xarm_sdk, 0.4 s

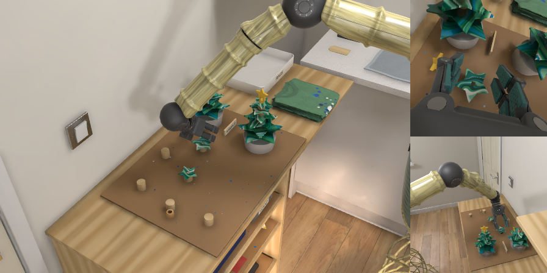R 836 -2 88, 3 -68 -73, -100 -4 0, 64. Camera 98 1034 1151, 44 -62 -65, -83 -56 -3
arm.set_servo_cartesian([836.4, -1.6, 88.0, -179.7, -43.1, -87.8])
arm.set_gripper_position(487)

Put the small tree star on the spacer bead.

arm.set_servo_cartesian([836.5, -3.5, 88.6, -179.7, -43.1, -87.8])
